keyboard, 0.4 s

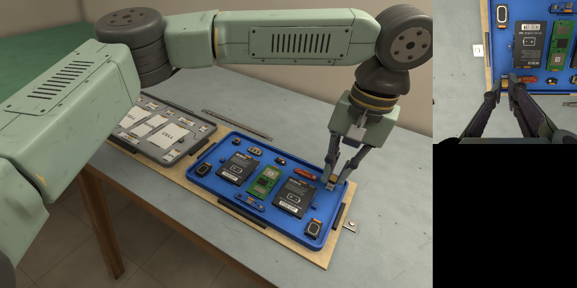R 246 342 365, 0 100 0, -83 0 56, 12. Camera 381, 4 62 78, 100 -7 0

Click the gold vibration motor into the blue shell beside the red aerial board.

> d1 f3 s1 x12
